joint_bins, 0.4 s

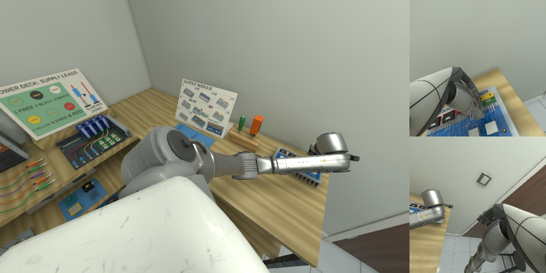R joints 95 49 -59 109 -108 97 -104, 560 -48 405, 0 0 -100, 100 0 0, 104, tips 9 -10 133, 25 112 135, 7 113 135, -11 113 131. L joints 43 13 -25 73 4 -84 65, 778 176 64, 0 -15 -99, -85 -52 8, 0, tips 18 -41 122, 20 -63 123, 7 -49 67, -11 -47 60. Torso joints 758. Base. Head 63 45. Camera 94 73 659, 32 63 -70, 89 -46 0

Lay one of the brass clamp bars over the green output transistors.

128 128 128 128 128 128 128 255 128 128 128 128 128 128 128 128 128 128 128 128 127 128 128 126 127 131 128 0 128 128 128 128 128 128 128 128 128 128 128 128 128 128 128 128 128 128
